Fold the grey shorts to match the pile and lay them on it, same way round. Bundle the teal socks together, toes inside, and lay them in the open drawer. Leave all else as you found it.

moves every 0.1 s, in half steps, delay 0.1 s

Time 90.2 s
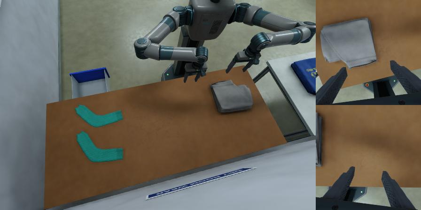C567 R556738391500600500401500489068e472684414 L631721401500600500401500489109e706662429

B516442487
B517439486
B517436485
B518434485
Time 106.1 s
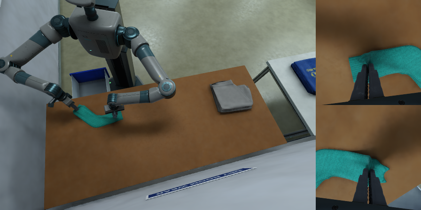C567 R352792358515598489421519558004e265718402 L426792345482598494407481468004e521709361

R503540520494500493500 L503542520497500507500
R501530514496500493500 L503530514497500507500
R502518508497500495500 L502518508497500507500
hold
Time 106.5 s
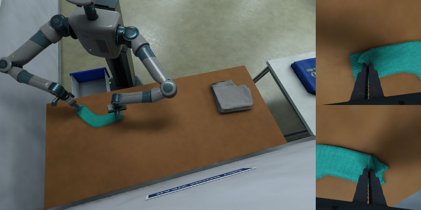C567 R352799361519597487422523558004e263722405 L427799348478597493408477468004e523713364

hold
hold
hold
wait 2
R500500500
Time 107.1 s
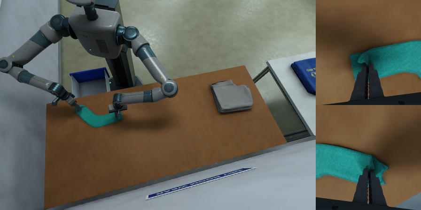C567 R352800361520597486422524557004e263723406 L427800348477597492408476468004e524714364

hold
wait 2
R501498506 L499500506
R500498508500500500510 L502500508500500500510
R496498511500500502500 L504498509
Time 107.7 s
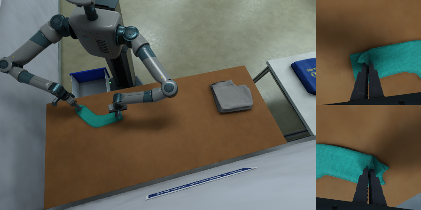C567 R352800361520597486422524557014e263723406 L427800348477597492408476469014e524714364

R492496510501500504510 L510496508500500500510
R490496510503500503500 L516496509500500498500
R490494510503500505510 L520496508501500496504
R488496511506500507500 L525498511
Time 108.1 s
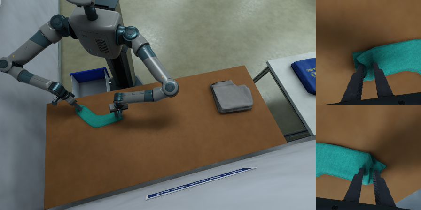C567 R351800362518598487421522558034e262722406 L429800349478597492408477468028e525713365

R488494511506500509510 L530498514503500493500e512486506
R490496509506500509500 L539498516
R490496509506500509510 L543496517503500493500
R492496508506500509500 L545492516503500493500
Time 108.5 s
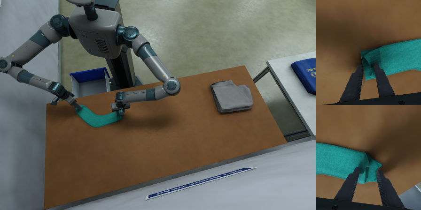C567 R349799364512599491420515558054e263721404 L436800352481598494407480468028e529711368

R493496506504500507504 L545484516503500493504
R494498501503500505500 L545468518502500491500
R496498499503500505500 L547454518502500491505
L557446516502500491500
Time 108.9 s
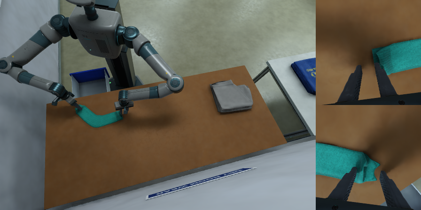C567 R348799364509599493420512559058e265720402 L443796354485599495407484468037e534708371

L565446514503500493506
L571446512503500493500
L573446512503500493505
L572446510503500493500
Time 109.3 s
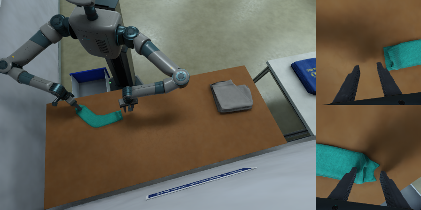C567 R348799364508599494420510559058e265720402 L454787356489599496406488468048e542703379

L572448510503500493506e545466551
L570448511503500493500
L566450511503500493500
L547464510
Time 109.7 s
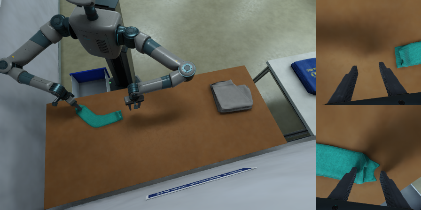C567 R348799364508599494420510559058e265720402 L466778357492600497406492468054e550697389

L526480506
hold
hold
hold
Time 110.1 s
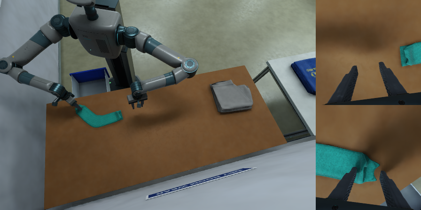C567 R348799364508599494420510559058e265720402 L469776358493600498406493468054e552697392

hold
R500508500
R501516496502500501500
R501520496
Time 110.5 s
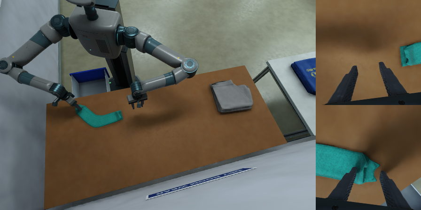C567 R348800364508599494420510559058e266720401 L469776358493600498406493468054e551697392

R500518498
R498514500
R499508502500500500496
R500504502
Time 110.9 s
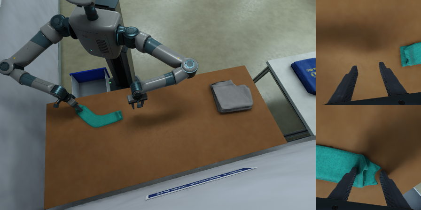C567 R348803363507600495420509559054e267722401 L469776358493600498406493468054e551697391

R502504500500500500496
R502504500
R504504499500500500496
R505504497
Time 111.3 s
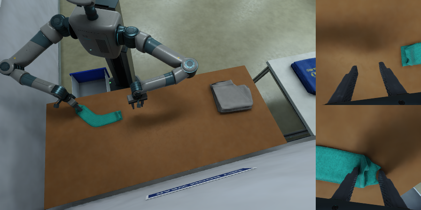C567 R348803363506600496419508559047e267722400 L469776358493600498406493468054e551697391

R505502497498500499495
hold
R506502499500500498496
hold
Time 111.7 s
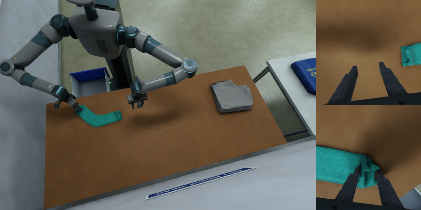C567 R349803362507600495420508559038e268722400 L469776358493600498406493468054e551697391

R506502499500500500496
hold
R504502499500500500496
R504502499
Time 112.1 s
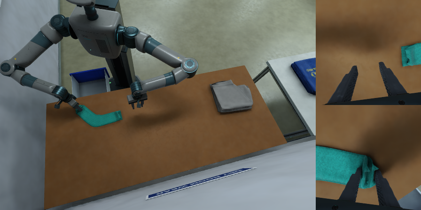C567 R350803362507600495420508559030e268722399 L469776358493600498406493468054e551697391

R504502499500500500496
hold
R502502500500500500496
R502502500
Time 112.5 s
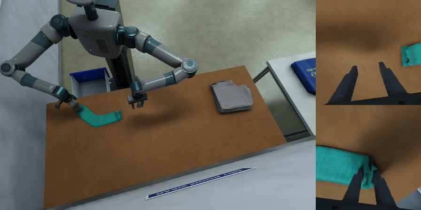C567 R351803361507600495420509559022e269722398 L469776358493600498406493468054e551697391

R502502500500500500496
R502502500
R502504500500500500496
R504504499
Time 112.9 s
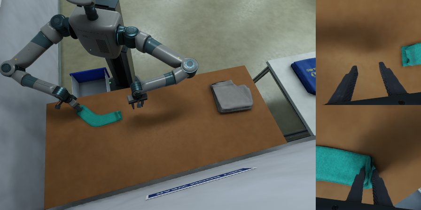C567 R351803361507600495420509559014e269722398 L469776358493600498406493468054e551697391

R504504499500500500486
R505504497
R507504496
hold
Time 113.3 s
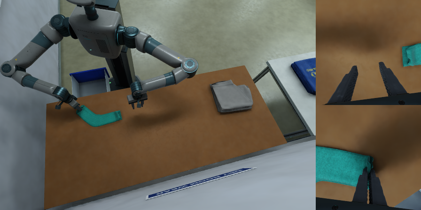C567 R352803360507600495420509559005e270722397 L469776358493600498406493468054e551697391

hold
hold
hold
R500492502500500502500
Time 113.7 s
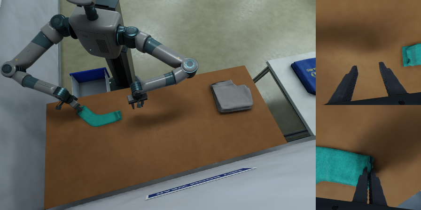C567 R353803360507600495420509559005e271722397 L469776358493600498406493468054e551697391

R504478499503500503500
R509460496506500509500
R514446491509500514500
R521442485515500519500
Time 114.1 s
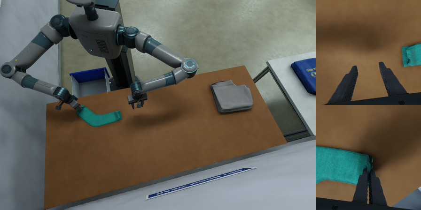C567 R354798359503600498419504559005e274719393 L469776358493600498406493468054e551697391

R527446482515500521500
R520462487512500516500
R511478493
hold
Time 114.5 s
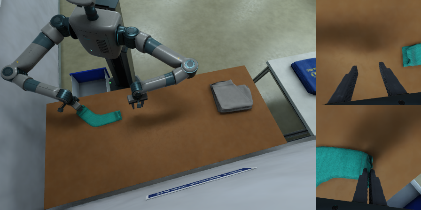C567 R358791356494600505420492559005e283714384 L470776357493600498406493468054e551697391

R499496502
hold
hold
R514490491506498509500
